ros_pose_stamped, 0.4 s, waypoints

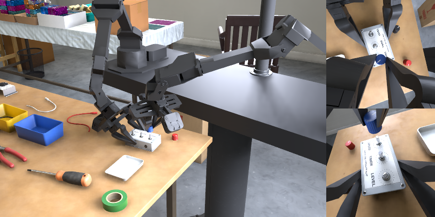R 390 -101 21, -20 70 -69, 97 26 -1, 59. L 387 -46 77, -14 -39 -91, -95 30 2, 18. Camera 1050 620 586, -66 -61 -43, -67 74 -2
right_pose: {position: {x: 0.3899, y: -0.1006, z: 0.0213}, orientation: {x: -0.561, y: -0.728, z: -0.235, w: 0.317}}
right_gripper: {position: 0.0594}
left_pose: {position: {x: 0.3872, y: -0.0461, z: 0.0769}, orientation: {x: 0.579, y: -0.787, z: 0.117, w: 0.178}}
left_gripper: {position: 0.0184}

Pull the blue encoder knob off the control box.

right_pose: {position: {x: 0.3898, y: -0.1016, z: 0.0207}, orientation: {x: -0.560, y: -0.729, z: -0.233, w: 0.316}}
right_gripper: {position: 0.0660}
left_pose: {position: {x: 0.4178, y: -0.0404, z: 0.0846}, orientation: {x: 0.651, y: -0.730, z: 0.133, w: 0.160}}
left_gripper: {position: 0.0136}
